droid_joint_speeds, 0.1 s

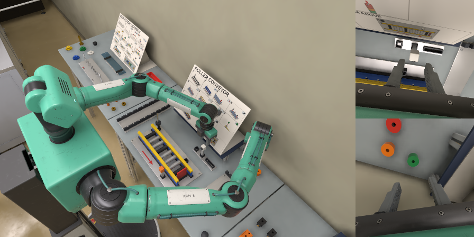R joints 76 33 -81 60 80 -74 -3, 784 -285 136, 16 9 -98, -49 87 0, 54. L joints 77 1 -86 70 77 -89 68, 618 -102 155, -1 0 -100, -2 -100 0, 38. Torso joints 768. Base. Camera 79 -618 1217, 37 52 -77, 80 -60 -1

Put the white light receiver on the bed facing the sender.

[0.00, -0.04, 0.00, -0.06, 0.00, 0.01, -0.03, 0.51, 0.00, 0.00, 0.00, -0.01, 0.00, 0.00, -0.01, 0.65, 0.000, 0.000, 0.000, 0.00]
